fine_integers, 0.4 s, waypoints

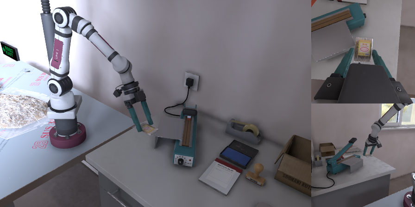R 367 -218 118, 35 -34 -87, -69 -73 0, 54. Camera 323 -984 628, 9 88 -47, 100 -8 5
36704,-21750,11799,26639,-10609,6936,5428

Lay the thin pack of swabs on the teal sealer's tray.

44921,-16677,12085,28907,-5722,7537,5050
